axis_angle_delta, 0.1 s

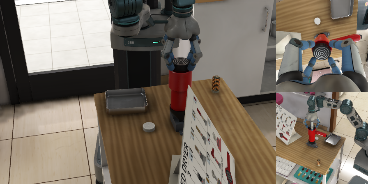R 634 161 249, 0 0 -100, -67 75 0, 66, tips 0 -43 157, 43 0 158, 0 43 158, -42 0 158. Base. Camera 1844 55 901, -84 -2 -53, -1 100 -3

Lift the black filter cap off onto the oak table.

position: 0.0 0.0 0.0; rotation: -0.08 0.09 -0.99 0.3; gripper: 7.0; thumb: 0.0 -0.1 0.1; index: 0.2 0.0 0.0; middle: 0.0 0.2 0.0; ring: -0.3 0.0 0.0
base: 0.0 0.0 0.0
